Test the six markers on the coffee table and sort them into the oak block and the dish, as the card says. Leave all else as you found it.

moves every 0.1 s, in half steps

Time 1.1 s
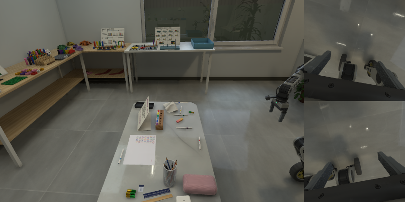C530 R714688508500600500506500600110e772620549 L714690421500600500506500600110e781637395

R500500500500500500460 L500500500500500500460
R491492493500494500460 L494492497500502500460
R477480481500486500460 L483478490500506500460
R457460461500474500461 L464458482500512500460
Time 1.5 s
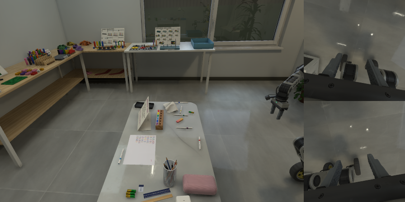C530 R711684505500600500499500600048e770620548 L711686420500600500509500600045e779637395

R437440443500460500500 L444438473500518500460
R423426433500450500500 L431422466500522500487
R423424429500444500500 L427416465500524500500
R429428434500446500500 L429420466500524500500
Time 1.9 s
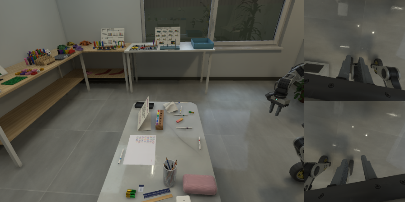C530 R695669490500600500461500592033e752618539 L696669413500600500526500597018e764635391

R441436445500452500500 L436428470500520500500
R446442450500456500500 L440430473500520500500e417466446
R445440448500452500500 L436424468500522500500e401442403
R443434445500448500500 L431420462500522498500e397424404
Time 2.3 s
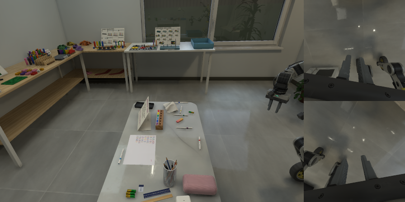C530 R682655479500600500431500572033e736611529 L682653406500600500541500591018e745627379

R447434446500446500500 L427416463500522498500e406416427
R451436450500444500500 L425414465500524500500e416408440
R456438453500444500500 L425414463500524502500e425398447
R460440457498444500500 L427416463500524500500e434392458
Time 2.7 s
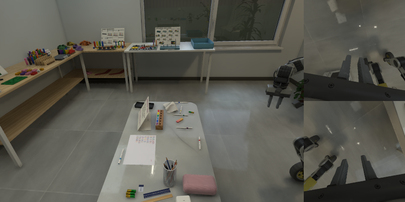C530 R672641468500600500407500537033e724600518 L666634398500600499557501582018e726607365

R467446464498448500500 L431418466502524500500e444394473
R472452469500454500500 L438424469502520500500e456402483
R481466476500464502500 L453444476500514502500e471428492
R488480485500476502500 L470466486500510502500e483454496
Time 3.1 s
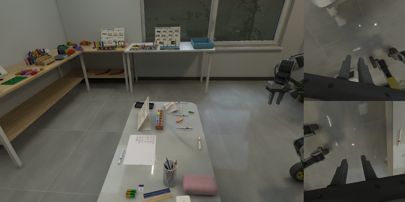C530 R667632462500600500400500506033e718591511 L654620392500600500568500574018e716586361

R495490495 L485484494e492476499
R500496498500498500500
hold
R500500500
hold
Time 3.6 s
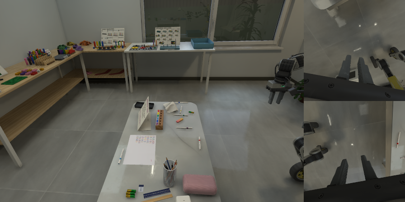C530 R667631461500600500400500504033e717590510 L653619392500600500569500573018e715583361

B505500499
B515500496
B526500493
B536500490
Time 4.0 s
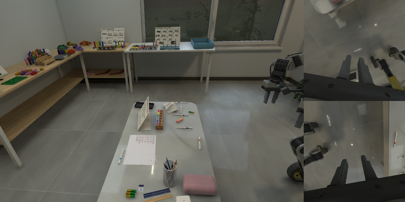C530 R661631463500600500400500505033e712590512 L647619393500600500569500572018e709583362

B545499488
B553499486
B559499485
B563499484
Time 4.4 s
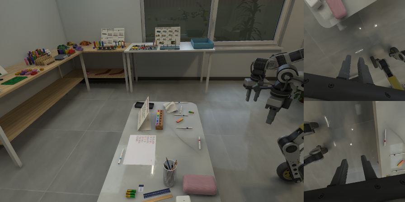C530 R636631472500600500400500510033e693590517 L618619403500600500573500569018e683583367

B565499483
B566499482
B566499482
B564499483
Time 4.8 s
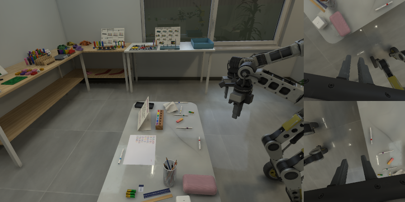C530 R609631483500600500401500515033e668590525 L587619415500600500576500565018e650583376

B560499484
B554499486
B547500487
B538500489
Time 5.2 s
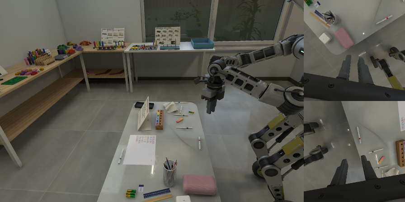C530 R589631491500600500402500519033e647590533 L565619425500600500579500562018e623583385

B529500492
B519500495
B509500498
hold
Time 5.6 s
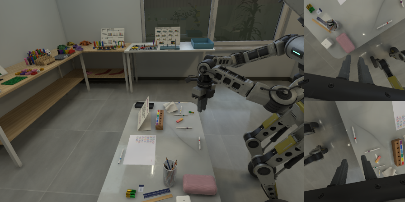C530 R581631496500600500402500521033e639590536 L556619429500600500580500560018e612583388

hold
R500500500
hold
hold
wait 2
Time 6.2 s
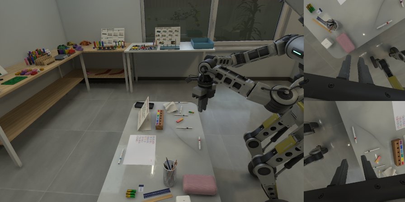C530 R581631495500600500402500521033e640590536 L556619429500600500580500560018e613583388

R500506500 L500506500
R500514500e500514500 L500514500e500514500
R500520500e500522500 L500520500e500522500
R500526500e500528500 L500526500e500528500
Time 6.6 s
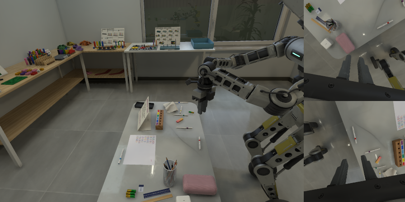C530 R581635495500600500402500521033e640593536 L556622429500600500580500560018e613586388

R500532500e500532500 L500532500e500532500
R500542500e500538500 L500542500e500538500
R500548500e500542500 L500548500e500542500
R500546500e502544500 L500546500e500544500
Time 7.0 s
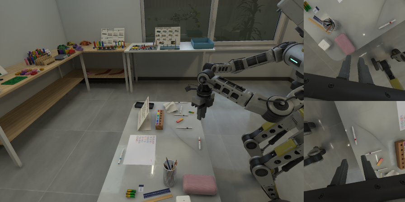C530 R581643495500600500402500521033e640601536 L556631429500600500580500560018e613594388

R500544500e500542500 L500544500e500542500
R500542500e500542500 L500542500e500542500
R500542500e500542500 L500542500e500542500
R500540500e500542500 L500540500e500542500
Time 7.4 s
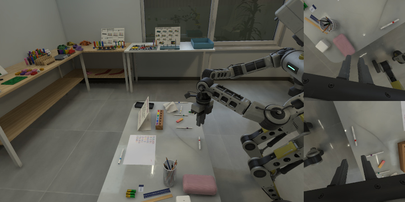C530 R581653495500600500402500521033e640610535 L556640429500600500580500560018e613604388

R500540500e500542500 L500540500e500542500
R500542500e500542500 L500542500e500542500
R500542500e500542500 L500542500e500542500
R500540500e500542500 L500540500e500542500
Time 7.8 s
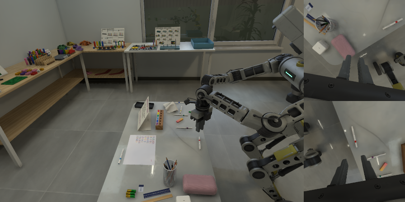C530 R581663496500600500402500521033e640620535 L556651429500600500580500560018e613613388

R500542500e500542500 L500542500e500542500
R500540500e500540500 L500540500e500540500
R500540500e500540500 L500540500e500540500
R500542500e500542500 L500542500e500542500
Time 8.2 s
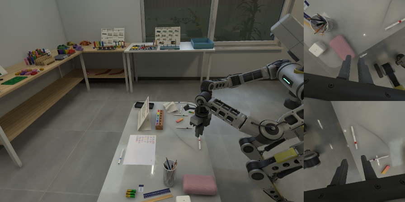C530 R581672496500600500402500521033e640629535 L556660429500600500580500560018e613622388

R500542500e500542500 L500542500e500542500
R500542500e500542500 L500542500e500542500
R500540500e500542500 L500540500e500542500
R500542500e500542500 L500542500e500542500
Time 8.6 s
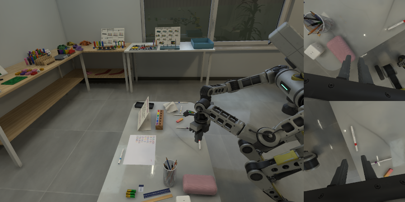C530 R581681496500600500402500521033e640638535 L556669429500600500580500560018e613631388

R500540500e500540500 L500540500e500540500
R500540500e500540500 L500540500e500538500
R500540500e500540500 L500540500e500540500
R500542500e500542500 L500542500e500542500
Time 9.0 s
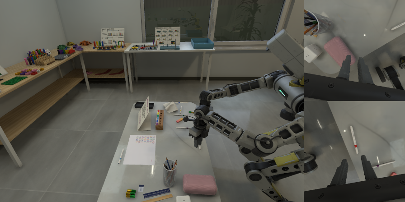C530 R581689496500600500402500521033e640647535 L556677429500600500580500560018e613640388

R500542500e500542500 L500542500e500542500
R500542500e500542500 L500542500e500542500
R500540500e500540500 L500540500e500540500
R500538500e500538500 L500538500e500538500
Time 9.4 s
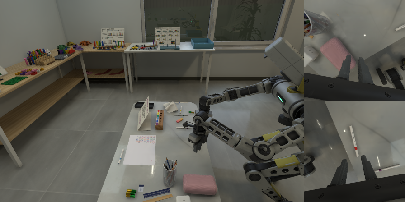C530 R581699496500600500402500521033e640656535 L556687429500600500580500560018e613649388

R500538500e500538500 L500538500e500538500
R500540500e500540500 L500540500e500540500
R500540500e500540500 L500540500e500540500
R500538500e500538500 L500538500e500540500
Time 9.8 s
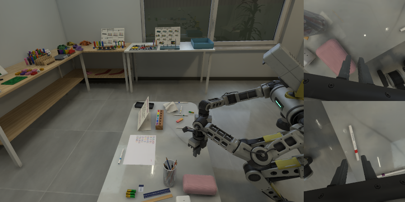C530 R581708496500600500402500521033e640665535 L556695429500600500580500560018e613658388

R500538500e500538500 L500538500e500538500
R500536500e500538500 L500538500e500538500
R500532500e498536500 L500532500e498536500
R500524498e498530500 L500522500e498530500
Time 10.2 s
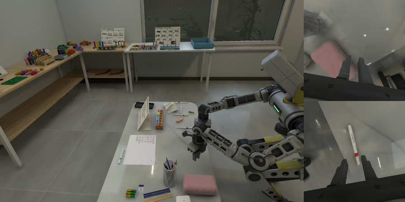C530 R581715495500600500402500521033e640673535 L556703429500600500580500560018e613666388

R500516500e498520500 L500514500e498520500
R500508500 L500508500
hold
hold
hold
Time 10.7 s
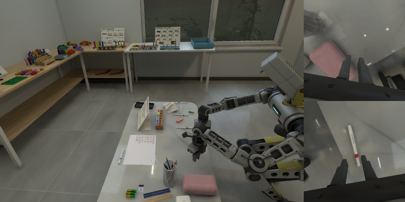C530 R581717495500600500402500521033e640675536 L556704429500600500580500560018e613669388

hold
hold
R500512500
R498524500
R496542499
